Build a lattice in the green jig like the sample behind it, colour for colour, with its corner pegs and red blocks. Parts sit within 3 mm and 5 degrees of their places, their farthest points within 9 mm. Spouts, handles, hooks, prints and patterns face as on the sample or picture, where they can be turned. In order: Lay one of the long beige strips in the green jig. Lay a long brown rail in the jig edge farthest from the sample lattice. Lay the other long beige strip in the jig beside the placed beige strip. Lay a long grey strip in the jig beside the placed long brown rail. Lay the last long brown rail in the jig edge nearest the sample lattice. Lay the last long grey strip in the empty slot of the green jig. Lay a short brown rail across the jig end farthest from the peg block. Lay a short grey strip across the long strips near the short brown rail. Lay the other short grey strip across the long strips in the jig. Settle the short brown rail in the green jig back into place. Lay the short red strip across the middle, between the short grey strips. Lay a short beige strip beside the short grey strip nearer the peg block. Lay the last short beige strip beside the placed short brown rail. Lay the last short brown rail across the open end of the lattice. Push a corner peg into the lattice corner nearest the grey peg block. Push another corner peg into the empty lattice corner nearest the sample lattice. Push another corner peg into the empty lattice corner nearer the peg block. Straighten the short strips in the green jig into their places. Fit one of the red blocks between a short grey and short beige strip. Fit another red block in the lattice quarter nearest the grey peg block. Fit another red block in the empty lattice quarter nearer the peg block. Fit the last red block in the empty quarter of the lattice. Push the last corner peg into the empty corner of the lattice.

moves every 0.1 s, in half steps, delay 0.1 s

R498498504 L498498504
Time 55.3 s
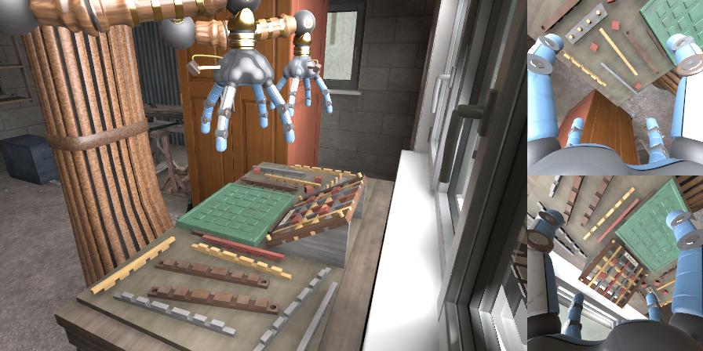C523 R488545427500600500541500591195t500390679i609500679m500609679r391500679e387480401 L534551543500600500460500408195t500610679i610500679m500390679r390500679e433487517

Li503500499r497500499
Li513500495r487500495
Li523500489r477500489
Li529500483r471500483
Li522500484r478500484
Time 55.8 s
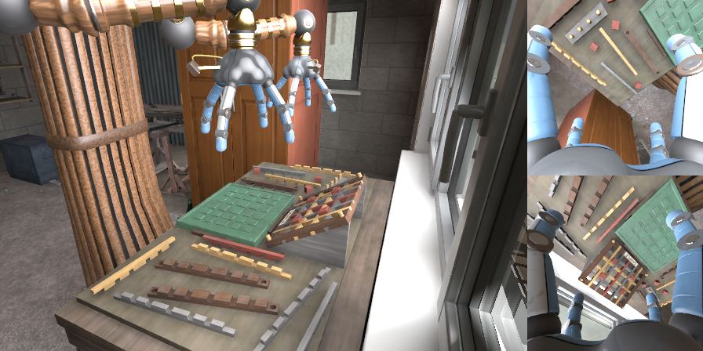C523 R488545427500600500541500591195t500390679i609500679m500609679r391500679e387480401 L534551543500600500460500408195t500610679i633500668m500390679r367500668e433487517

Li512500491r489500491
Li505500496r495500496
Li505500496
hold
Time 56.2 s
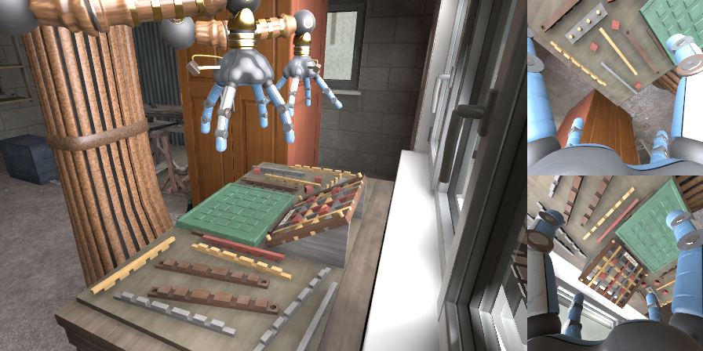C523 R488545427500600500541500591195t500390679i609500679m500609679r391500679e387480401 L534551543500600500460500408195t500610679i644500659m500390679r359500662e433487517

Ri503500499r497500499 Lr495500496
Ri513500494r487500494
Ri523500489r477500489 Lr498500498
Ri526500486r474500486
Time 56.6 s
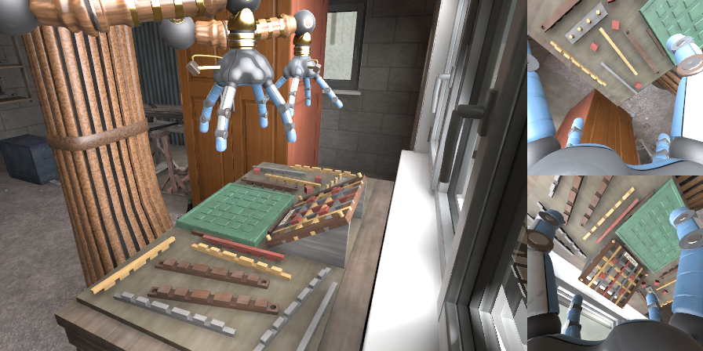C523 R488545427500600500541500591195t500390679i622500674m500609679r378500674e387480401 L534551543500600500460500408195t500610679i646500658m500390679r354500658e433487517

Ri521500486r479500486
Ri513500490r487500490
Ri505500496r495500496
Ri505500496r495500496
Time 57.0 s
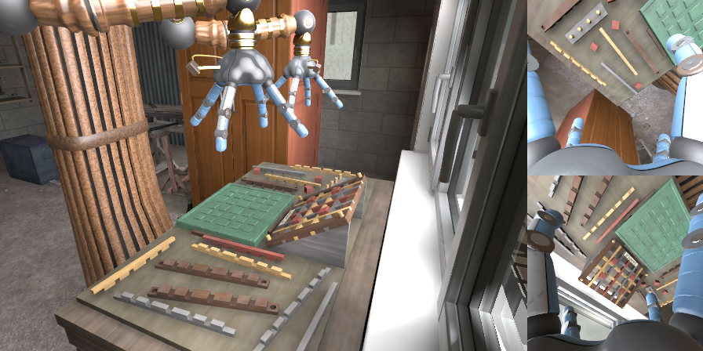C523 R488545427500600500541500591195t500390679i642500662m500609679r358500662e387480401 L534551543500600500460500408195t500610679i646500658m500390679r354500658e433487517

Ri504500496r496500496
B503498502
Ri503500497r497500497 B512493508
Ri505500496r495500496 B522487515
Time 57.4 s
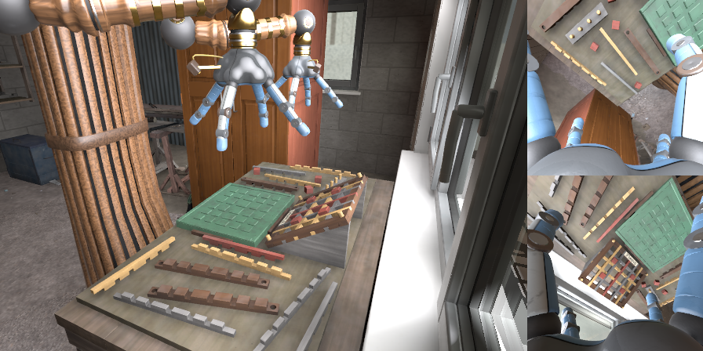C523 R490545428500600500540500592195t500390679i642500661m500609679r358500661e390480399 L535551543500600500461500408195t500610679i646500658m500390679r354500658e434487516

B528482519
Ri503500497r497500497 B529482519
B524485516
B514492509
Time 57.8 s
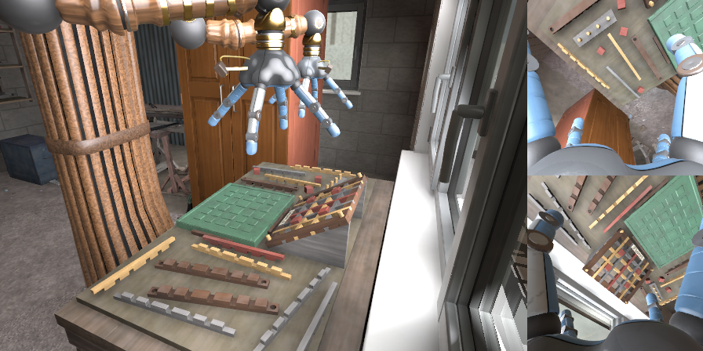C523 R505546422500600501535499594195t500390679i646500657m500609679r354500657e403480392 L543552540500600501465500406195t500610679i646500658m500390679r354500658e442487510

hold
hold
hold
hold
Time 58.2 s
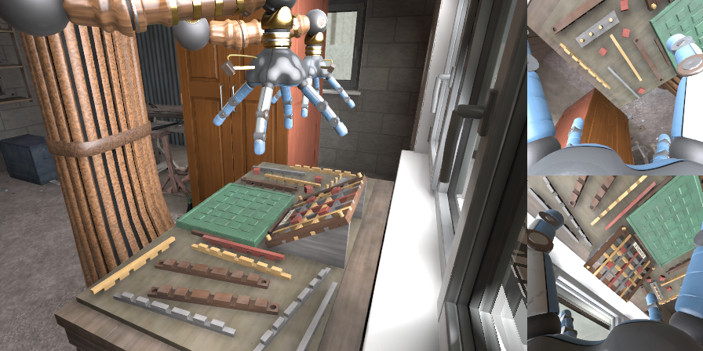C523 R505545423500600500534500594195t500390679i646500657m500609679r354500657e407480389 L543551541500600500466500406195t500610679i646500658m500390679r354500658e444487508

hold
hold
L504502497
hold
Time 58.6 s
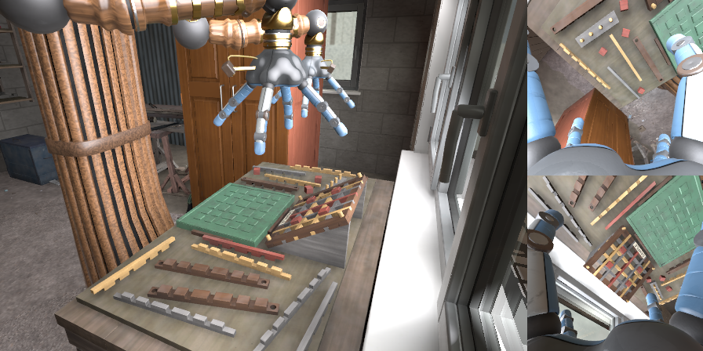C523 R507546422500600501534499594195t500390679i646500657m500609679r354500657e407480389 L544552540500600500466500406195t500610679i646500658m500390679r354500658e445487508

hold
hold
L498498504e505508512
Le500526532
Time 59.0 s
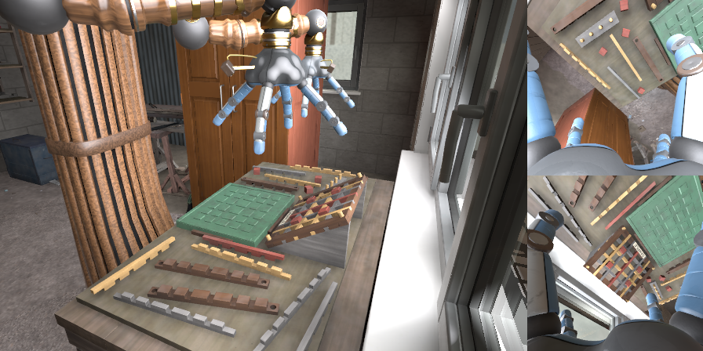C523 R506545423500600500534500594195t500390679i646500657m500609679r354500657e407480389 L544551541500600500466500406195t500610679i646500658m500390679r354500658e444487508

R503500499 Le499540547
Le498542554
Le500538555
Le501532553
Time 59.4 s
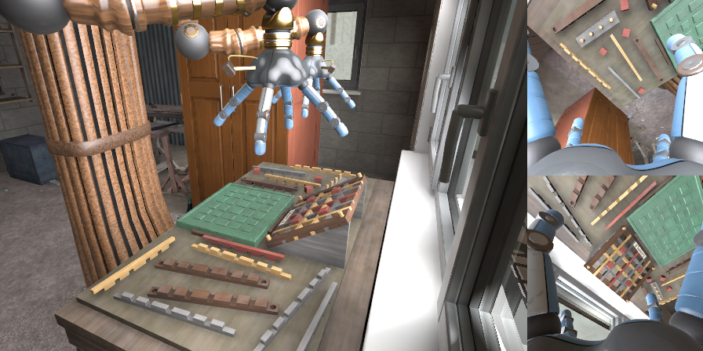C523 R507545422500600500534500594195t500390679i646500657m500609679r354500657e407480389 L544551540500600501466501406195t500610679i646500658m500390679r354500658e443495517

Le503530552
Le506528551
Le507524550
Le508520548
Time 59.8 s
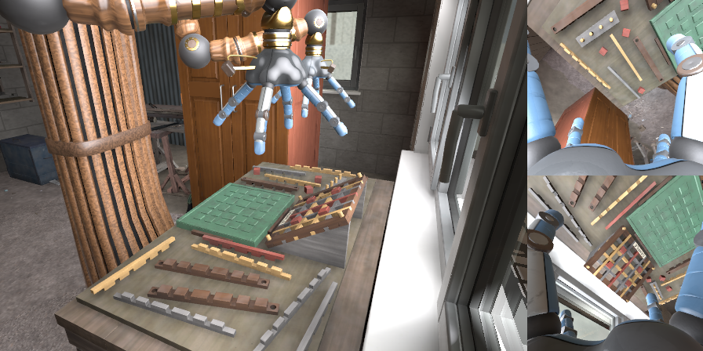C523 R506545422500600500534500594195t500390679i646500657m500609679r354500657e407480389 L544551540500600501466501406195t500610679i646500658m500390679r354500658e442502529

Le509518546
Le509516542
Le510512540
Le511510538
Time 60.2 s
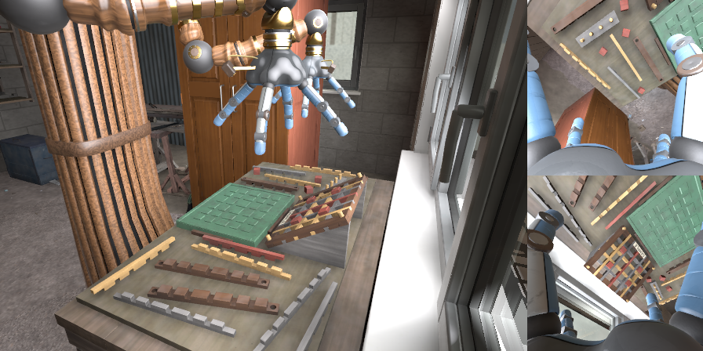C523 R506545422500600500534500594195t500390679i646500657m500609679r354500657e407480389 L544551540500600501466501406195t500610679i646500658m500390679r354500658e443508542

Le510508535
Le511508534
Le510506531
Le511506526
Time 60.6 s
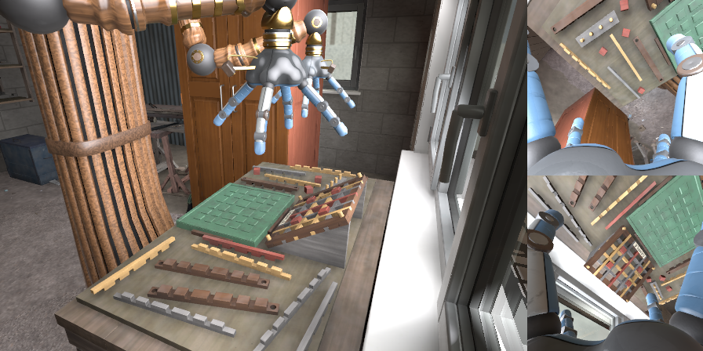C523 R506545422500600500534500594195t500390679i646500657m500609679r354500657e407480389 L544551540500600501466501406195t500610679i646500658m500390679r354500658e444509549

Le511504526
hold
hold
hold
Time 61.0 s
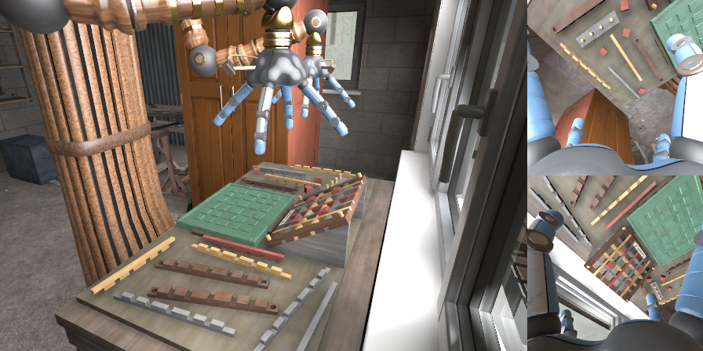C523 R506545422500600500534500594195t500390679i646500657m500609679r354500657e407480389 L544551540500600500466500406195t500610679i646500658m500390679r354500658e445511554

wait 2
L500498500
L505494496498500499500e512496500
L507492492e513496501
L508492490496502498500e515496497
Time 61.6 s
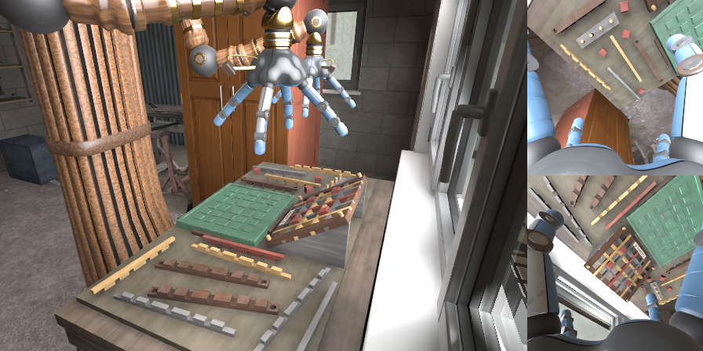C523 R506545422500600500534500594195t500390679i646500657m500609679r354500657e407480389 L545551539500600500466500406195t500610679i646500658m500390679r354500658e446510555

L512488486495502497500e516494495
L516486484495502497500e520492497
L518484480495502497500e523492496
L519482478495502497500e524492497
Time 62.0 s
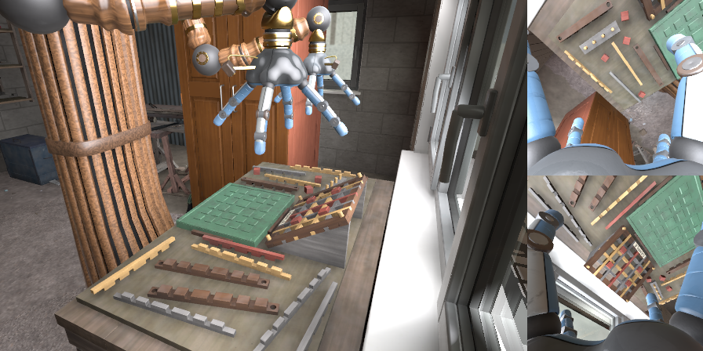C523 R506545422500600500534500594195t500390679i646500657m500609679r354500657e407480389 L548549536502600497465498406195t500610679i646500658m500390679r354500658e448510555

L522478478495502497500e528490499
L523478479493502496500e529490502
L525476480494502494500e529490502
L526474478494504494500e532488504
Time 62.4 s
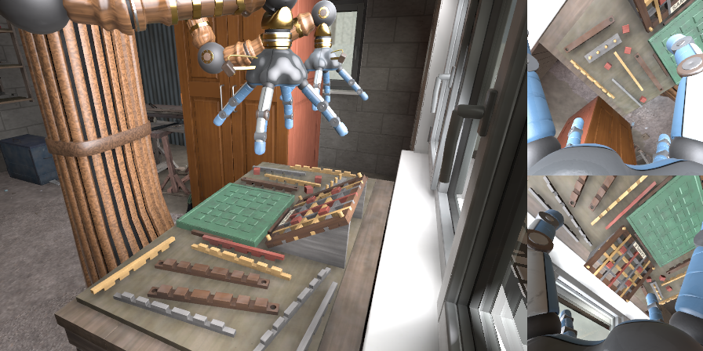C523 R506545422500600500534500594195t500390679i646500657m500609679r354500657e407480389 L553545531504600493464495407195t500610679i646500658m500390679r354500658e453508555

L527474481494504494500e535486508
L528474483493502496500e535486510
L529472484493502496500e537486511
L528472486496504495500e538486514
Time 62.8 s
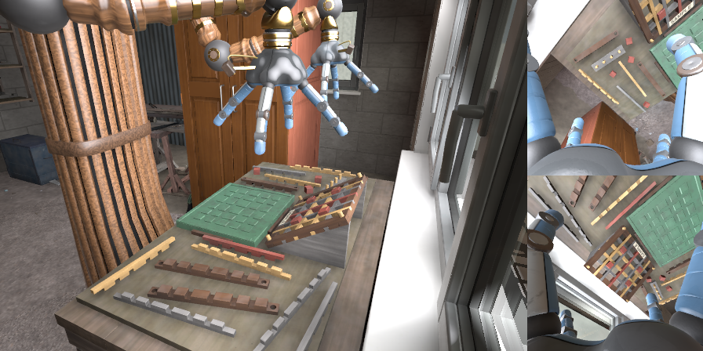C523 R506545422500600500534500594195t500390679i646500657m500609679r354500657e407480389 L559539525507599489461493408195t500610679i646500658m500390679r354500658e459506557

L526476489496504495500e537486516
L526476494e537484520
L524478497497502496500e538484523
L524480502e537484528
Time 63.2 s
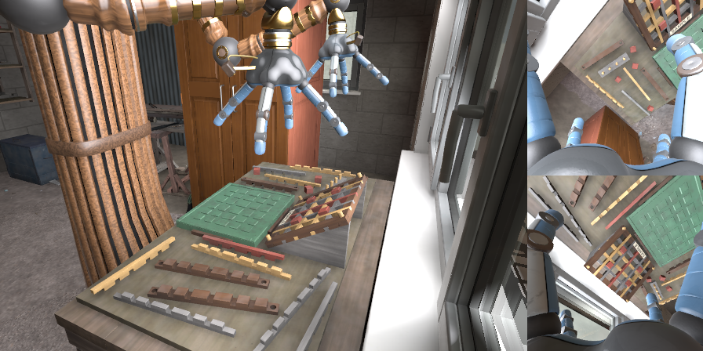C523 R506545422500600500534500594195t500390679i646500657m500609679r354500657e407480389 L566534522509599487459492409195t500610679i646500658m500390679r354500658e466503561

L522484505499502497500e536484529
L522486510e535482531
L520490513500502500500e534482533
L516494520e531482535
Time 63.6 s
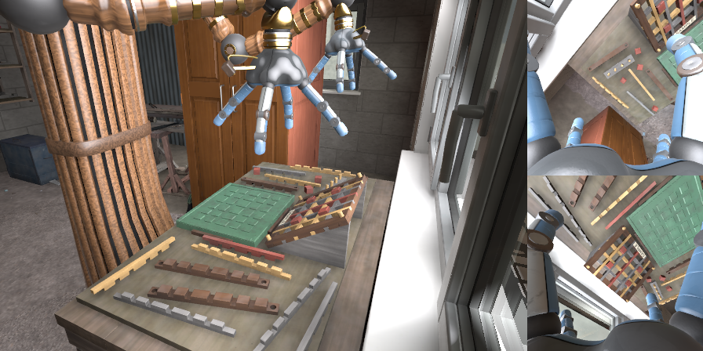C523 R506545422500600500534500594195t500390679i646500657m500609679r354500657e407480389 L571530523511599487458493410195t500610679i646500658m500390679r354500658e473500568

L512498523502500501500e528484536
L511500526504500502500e527484538
L509504530504500502500e526484540
L508506532504500502500e523484540
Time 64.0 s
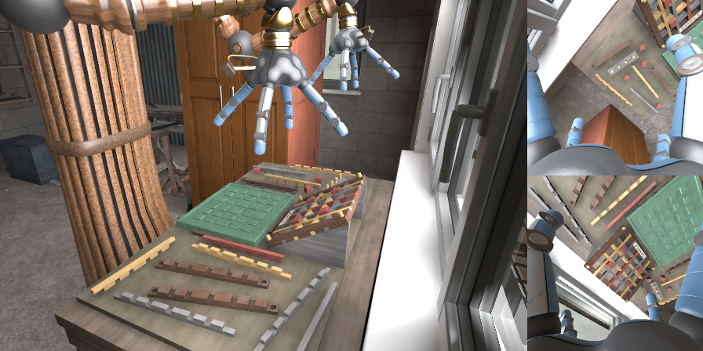C523 R506545422500600500534500594195t500390679i646500657m500609679r354500657e407480389 L575530527510599489457494410195t500610679i646500658m500390679r354500658e479497576

L504512534503500504500e520484538
L501512535504498505500e518484537
L500512537504498505500e516484536
L498516537504498505500e515486536
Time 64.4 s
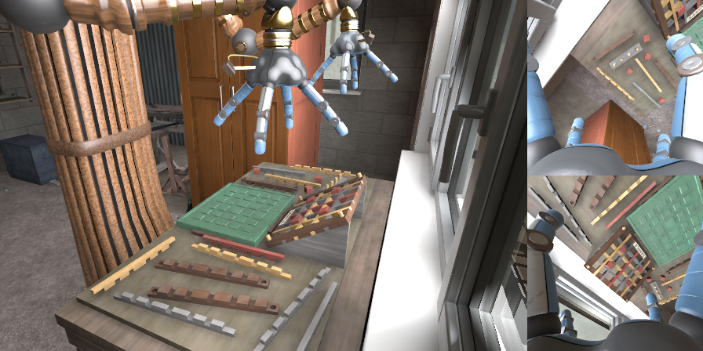C523 R506545422500600500534500594195t500390679i646500657m500609679r354500657e407480389 L576533534507599492458496409195t500610679i646500658m500390679r354500658e482495585

L496516537504498505500e514486533
L494514536504498505500e511488529
L495514534504498505500e511488526
L494514531504498505500e510488524
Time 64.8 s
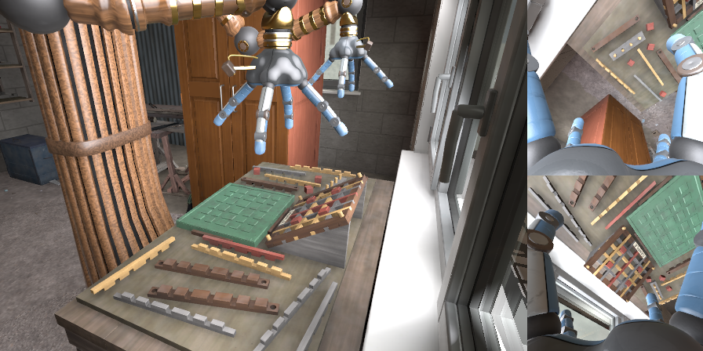C523 R506545423500600500534500594195t500390679i646500657m500609679r354500657e407480389 L576537543504600496459498409195t500610679i646500658m500390679r354500658e483493594

L493512528e509488521
L493510526503498504500e508490518
L493508521e508492514
L493506517504500502500e509492509
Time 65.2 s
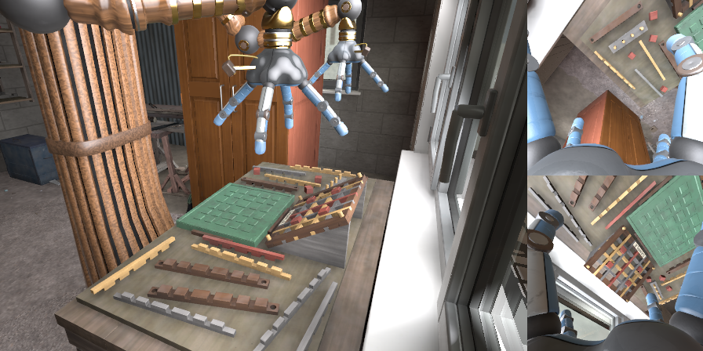C523 R506545423500600500534500594195t500390679i646500657m500609679r354500657e407480389 L575540549501600499461499408195t500610679i646500658m500390679r354500658e483492598

L494504511502500501500e509492505
L497502505
L498500504
hold
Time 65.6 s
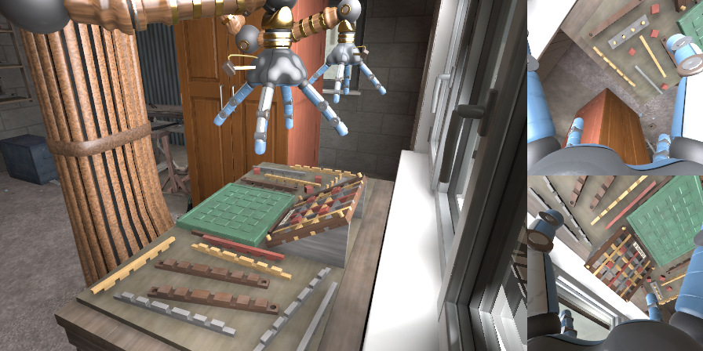C523 R506545423500600500534500594195t500390679i646500657m500609679r354500657e407480389 L574541551500600500461500408195t500610679i646500658m500390679r354500658e483491600

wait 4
L496496500
hold
hold
hold
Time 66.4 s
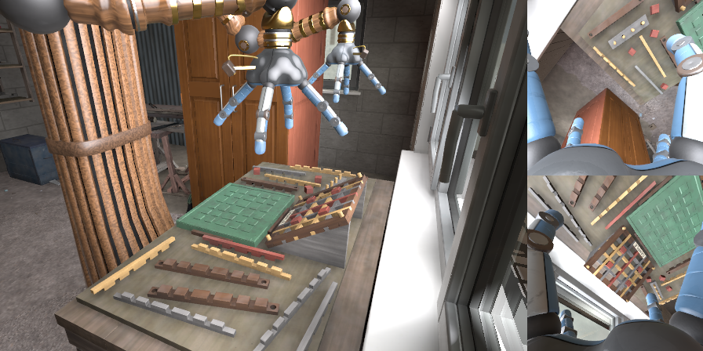C523 R506545423500600500534500594195t500390679i646500657m500609679r354500657e407480389 L574541551500600500461500408195t500610679i646500658m500390679r354500658e483491600

R482500495500502500500t500506500m500495500 L487502516t500494500m500506500
R467504486500506500500t500512500m500489500 L477508533t500488500m500511500
R445506476500510500500t500512500m500489500 L464516553t500488500m500512500
R429510468500512500500t500509500m500489500 L452522570t500491500m500511500
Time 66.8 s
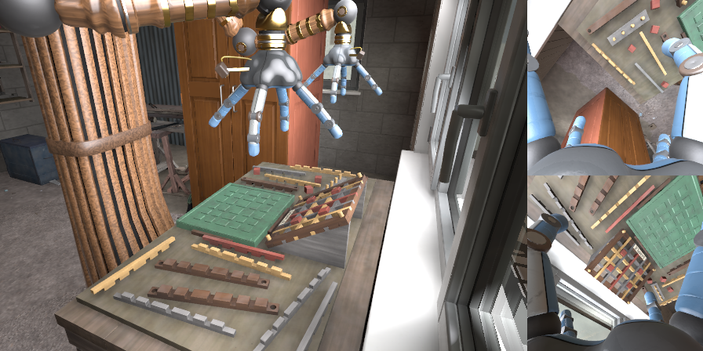C523 R500546419500600500538500592178t500402679i646500657m500599679r354500657e400482388 L570543558500600500461500408178t500598679i646500658m500401679r354500658e477495603

R425516466500512500500t500506500m500489500 L448530574t500494500m500511500e443530525
R432522469499510502500t500504500m500489500 L452534570t500496500m500511500e447526521
R456526480499508502500t500505500m500489500 L469536547t500495500m500511500
R480526491t500507500m500489500 L486534525t500493500m500511500
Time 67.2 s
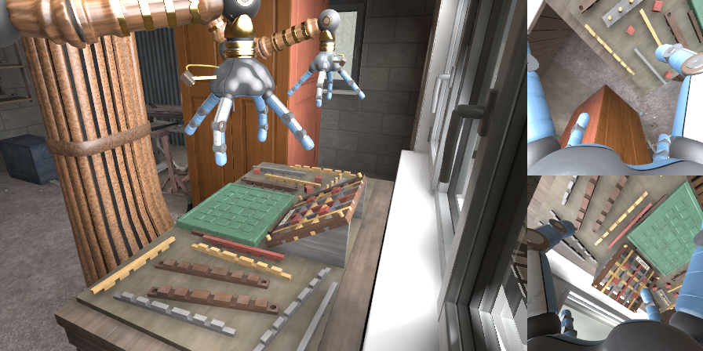C523 R487550413501600500545500589159t500408679i646500657m500587679r354500657e387486388 L561549571501600499461500408159t500592679i646500658m500413679r354500658e466501607

R496516495t500508500m500489500 L497520510t500492500m500511500
R499506497t500508500m500489500 L499506502t500492500m500511500
Rt500508500m500489500 Lt500492500m500512500
Rt500508500m500489500 Lt500492500m500512500
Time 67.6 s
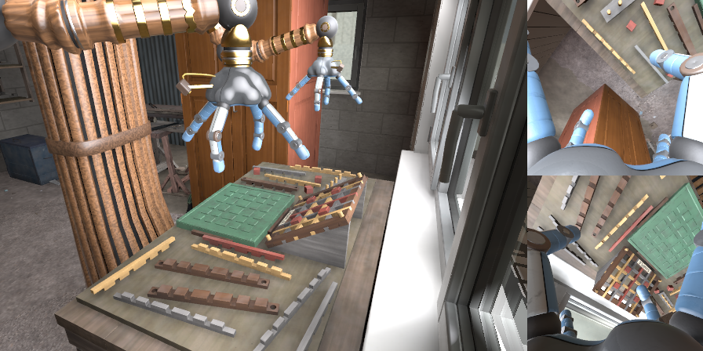C523 R486553412500600500546500589136t500418679i646500657m500574679r354500657e384487389 L560553573500600500461500408136t500582679i646500658m500427679r354500657e463503607

Rt500508500m500488500 Lt500492500m500512500
Rt500508500m500488500 Lt500492500m500512500
R497496501t500508500m500488500 Lt500492500m500512500
R497496501t500511500m500487500 Lt500489500m500512500
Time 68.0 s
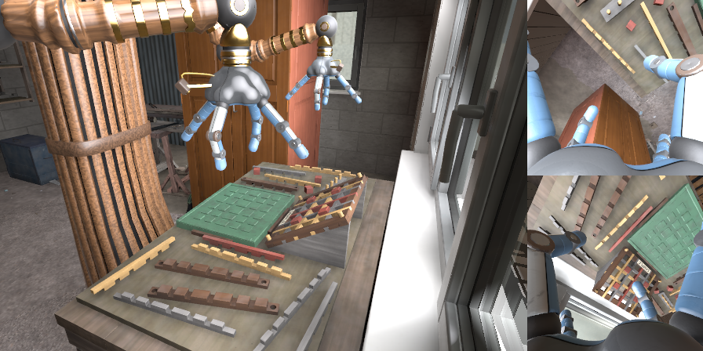C523 R486553412500600500546500589108t500430679i646500657m500558679r354500657e384487389 L560553573500600500461500408108t500570679i646500658m500443679r354500658e463503607

Rt500512500m500487500 Lt500488500m500513500
Rt500512500m500487500 Lt500488500m500513500
Rt500513500m500487500 Lt500487500m500513500
Rt500513499m500487499 Lt500487500m500513500
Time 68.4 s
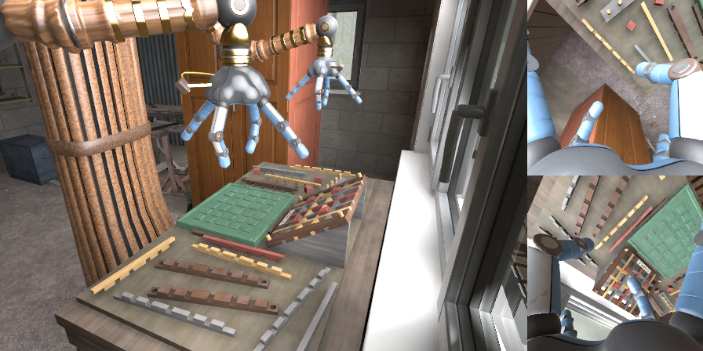C523 R486553412500600500546500589081t500443679i646500657m500544679r354500657e384487389 L560553573500600500461500408081t500557679i646500658m500457679r354500657e463503607

R496500503t500513499m500486499 L497502501t500487500m500513500
R496508503t500513500m500487500e506504497 L497508501t500487499m500513499e509504500
R497518501t500511500m500488500e506514497 L497516501t500487499m500514499e508514502
R498526499t500512500m500488500e507526499 L499524502t500487500m500512500e509524500
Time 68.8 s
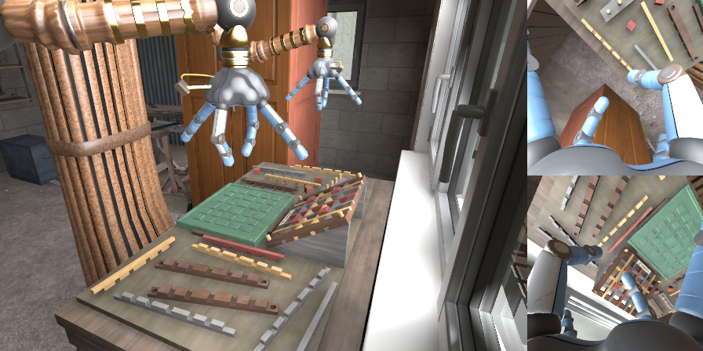C523 R485554413500600500546500589048t500461679i646500657m500528679r354500657e384487389 L560554573500600500461500408048t500539679i646500658m500472679r354500657e463503607

R499532502t500512500m500494499e506536501 L500532500t500489500m500505500e507532499
R499540502t500512500m500495499e506540501 L497542501t500488500m500504499e507538499
R497548501t500512500e505542503 L497550501t500493500e504540497
R497546501t500504497i498500502m500490496r502500502e504542502 L497546501t500495497i498500502m500512495r503500502e504538497
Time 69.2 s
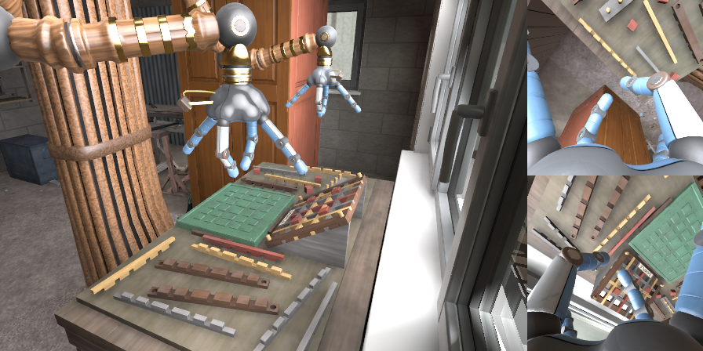C523 R486564412500600500546500589022t500478679i646500657m500519679r354500657e384497389 L560565573500600500461500408022t500523679i646500658m500481679r354500657e463513607

R497540501t500511493i493500506m500479489r507500506e504540500 L497540501t500489492i494500505m500522487r507500506e507536499
R497538501t500501500i499500500m500501500r501500500e505538498 L497536501t500497501i500500499m500498501r499500499e507536499
R497538501t500506499i498500501m500496498r502500501e507538499 L497538501t500502504i502500498e507536499
R497538501t500511495i494500505m500489492r506500505e506540501 L497540501t500503504e507536499
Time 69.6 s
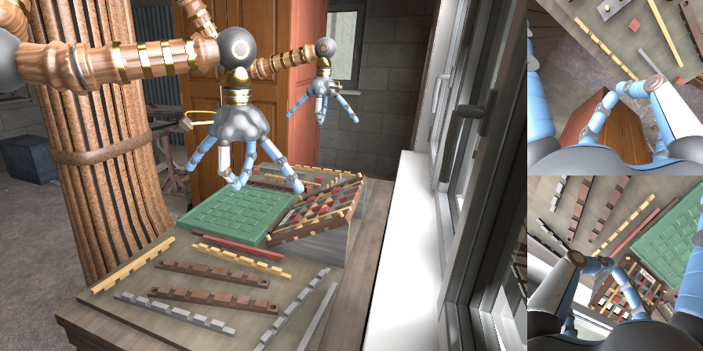C523 R485573413500600500546500589007t500484676i643500660m500510675r357500660e384506389 L560574572500600500461500408012t500518678i644500659m500487676r356500659e463522607

R497538501t500517489i493500505m500478484r507500505e506540501 L497538501t500497498i501500500m500503498r499500500e507536499
R497536501t500494505i505500496m500512507r495500496e507538499 L497534501t500488493i493500506m500518490r506500505e507536499
R500538500t500493504i504500497m500510506r496500497e507538499 L497538501t500500501i499500500m500498501r501500500e507536499
R500538500i500500501r500500501e507538499 L497538501i503500498r497500497e507536499
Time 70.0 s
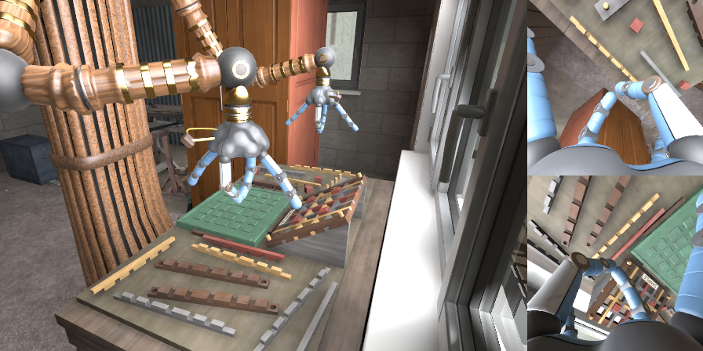C523 R485581413500600500546500589002t500487676i641500661m500508674r359500661e384512389 L560581572500600500461500408000t500512674i641500662m500494673r359500662e463528607

R497536501t500497502i503500497m500507503r497500497e505538498 L499536502i505500496r491500492e507536499
R497538501e504540500 L499538502i505500496r492500493e507538499
R497538501e506542501 L497538501r496500496e507538499
R497538501i503500497r497500497e506540501 L497540501r499500499e505538498
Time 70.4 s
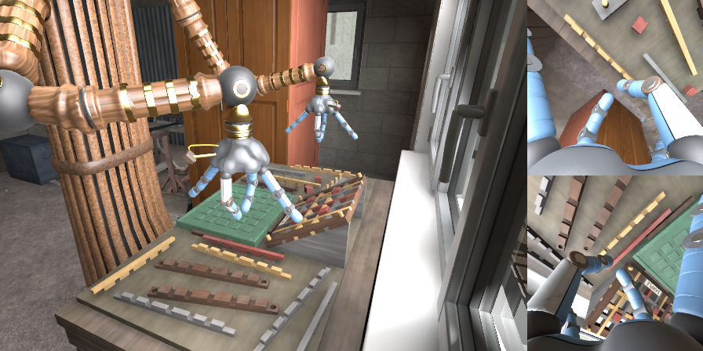C523 R485590412500600500546500589015t500482679i641500662m500517678r359500662e384521389 L560590572500600500461500408016t500518679i645500658m500483678r354500658e463537607

R497536501i503500497r497500497e505538498 L497536501i502500498e507536499
R499538502i503500497r497500497e507538499 L497538501i502500498e506536501
R499538502i506500495r497500497e506540501 L499538502e507536499
R497538501r497500498e504540500 L497538501e507536499
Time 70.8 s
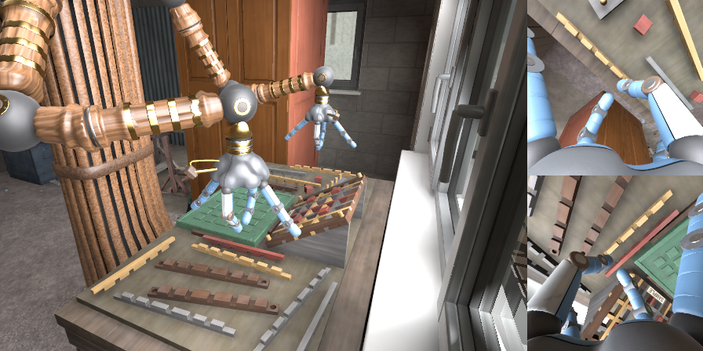C523 R486599413500600500546500589016t500482679i639500663m500518678r361500664e384530389 L560599573500600500461500408016t500518679i644500659m500482678r354500657e463546607

R497538501i505500496e504538500 L497538501i503500497e505538498
R497538501i503500497r495500496e505538498 L497538501e505538498
R497538501r495500495e507540499 L497538501e507538499
R498540499r496500496e506542501 L497540501e506538501
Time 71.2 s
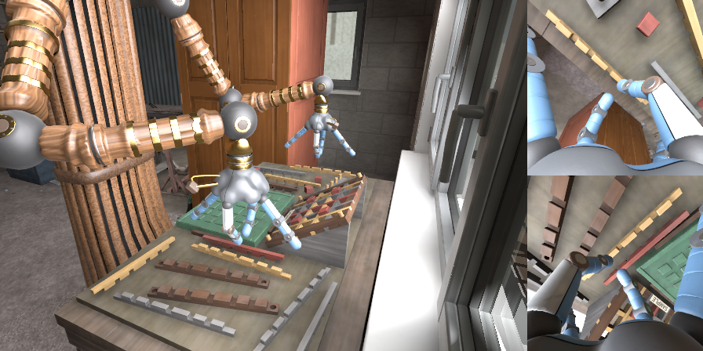C523 R485607413500600500546500589016t500482679i645500659m500518678r357500661e384539389 L560608572500600500461500408016t500518679i644500660m500482678r354500657e463555607

R500536500r496500497e506540501 L499536502e507538499
R499530502r497500497e506538497 L499530502e509536500
R497522501r497500497e506530497 L497522501e510530503
R497512501e505518498 L497512501e508516502
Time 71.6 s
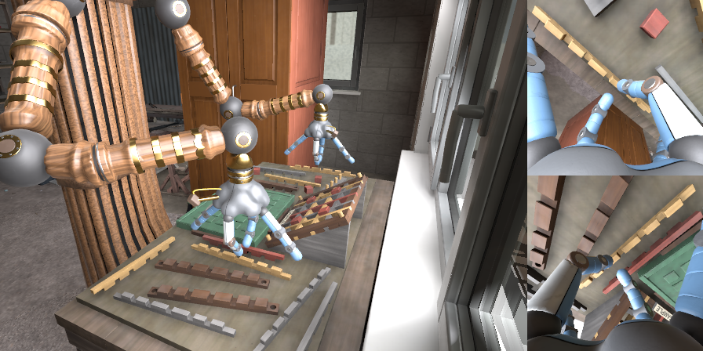C523 R486615413500600500546500589016t500482679i646500657m500518678r356500659e384547389 L560615573500600500461500408016t500518679i644500660m500482678r354500657e463564607

Le507502499
hold
hold
hold
hold
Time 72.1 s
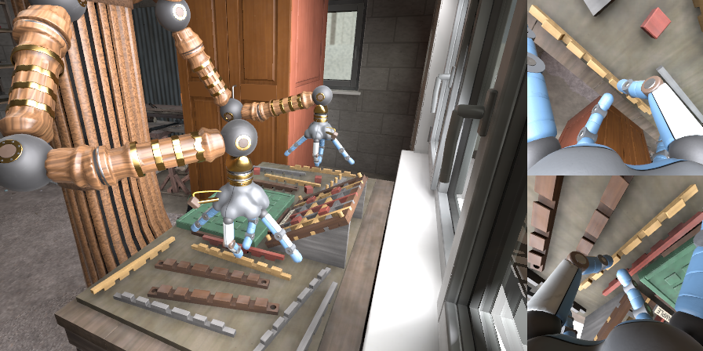C523 R485616413500600500546500589016t500482679i646500657m500518678r355500658e384550388 L560616573500600500461500408016t500518679i644500660m500482678r354500657e463566607

R500508500
R503518499
R503522499
R500522500
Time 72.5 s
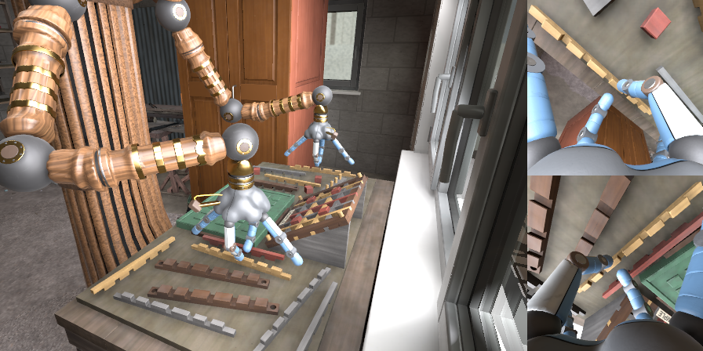C523 R486619412500600500546500589016t500482679i646500657m500518678r355500658e384550389 L560616573500600500461500408016t500518679i644500660m500482678r354500657e463566607

R498522499
R498518499
R497510501
hold
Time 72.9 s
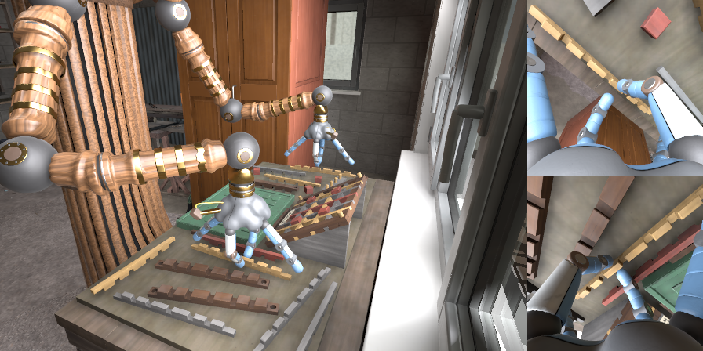C523 R486623412500600500546500589016t500482679i646500657m500518678r355500658e384551390 L560616573500600500461500408016t500518679i644500660m500482678r354500657e463566607

hold
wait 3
R502500501
hold
hold
